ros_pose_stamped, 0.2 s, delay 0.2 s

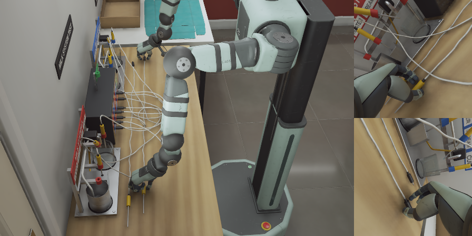R 485 -429 13, 2 -34 -94, 100 0 2, 12, tips 11 22 104, 13 56 106, 5 36 63, -8 34 56. L 493 351 12, -2 1 -100, -100 1 2, 22, tips 13 -22 104, 20 -56 105, 5 -56 105, -9 -34 56. Base. Camera 437 1113 1039, -6 -73 -68, -100 7 1
right_pose: {position: {x: 0.4853, y: -0.4294, z: 0.0125}, orientation: {x: 0.698, y: 0.695, z: -0.115, w: 0.130}}
right_gripper: {position: 0.0116}
right_thumb: {thumb_x: 0.0114, thumb_y: 0.0220, thumb_z: 0.1044}
right_index: {index_x: 0.0129, index_y: 0.0560, index_z: 0.1055}
right_middle: {middle_x: 0.0055, middle_y: 0.0364, middle_z: 0.0626}
right_ring: {ring_x: -0.0080, ring_y: 0.0335, ring_z: 0.0558}
left_pose: {position: {x: 0.4934, y: 0.3515, z: 0.0122}, orientation: {x: 0.703, y: -0.711, z: -0.008, w: 0.004}}
left_gripper: {position: 0.0215}
left_thumb: {thumb_x: 0.0125, thumb_y: -0.0221, thumb_z: 0.1043}
left_index: {index_x: 0.0196, index_y: -0.0564, index_z: 0.1049}
left_middle: {middle_x: 0.0052, middle_y: -0.0562, middle_z: 0.1049}
left_ring: {ring_x: -0.0087, ring_y: -0.0338, ring_z: 0.0559}
base: {forward: 0.0000, left: 0.0000, turn_left: 0.000}

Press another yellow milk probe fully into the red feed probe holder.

right_pose: {position: {x: 0.4843, y: -0.4291, z: 0.0115}, orientation: {x: 0.697, y: 0.696, z: -0.115, w: 0.130}}
right_gripper: {position: 0.0080}
right_thumb: {thumb_x: 0.0132, thumb_y: 0.0257, thumb_z: 0.1042}
right_index: {index_x: 0.0129, index_y: 0.0519, index_z: 0.1055}
right_middle: {middle_x: 0.0055, middle_y: 0.0364, middle_z: 0.0627}
right_ring: {ring_x: -0.0081, ring_y: 0.0332, ring_z: 0.0557}
left_pose: {position: {x: 0.4926, y: 0.3520, z: 0.0117}, orientation: {x: 0.703, y: -0.711, z: -0.009, w: 0.004}}
left_gripper: {position: 0.0152}
left_thumb: {thumb_x: 0.0135, thumb_y: -0.0301, thumb_z: 0.1023}
left_index: {index_x: 0.0196, index_y: -0.0542, index_z: 0.1038}
left_middle: {middle_x: 0.0052, middle_y: -0.0532, middle_z: 0.1039}
left_ring: {ring_x: -0.0087, ring_y: -0.0336, ring_z: 0.0553}
base: {forward: 0.0001, left: 0.0000, turn_left: 0.000}
